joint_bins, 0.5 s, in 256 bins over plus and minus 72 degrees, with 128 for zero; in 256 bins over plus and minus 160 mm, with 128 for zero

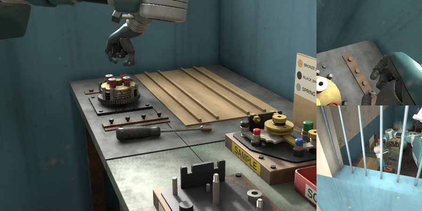R joints 80 50 -94 119 106 -53 -47, 376 -23 87, -1 4 -100, -27 96 4, 18, tips 17 24 106, 17 70 108, 7 44 74, -10 41 66, -22 39 59. Torso joints 669. Base. Camera -209 -1207 411, 49 81 -33, 85 -52 -3

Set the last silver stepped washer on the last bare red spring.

122 106 127 101 125 129 123 48 128 128 128 128 128 128 128 128 128 128 128 128 128 128 128 129 128 128 128
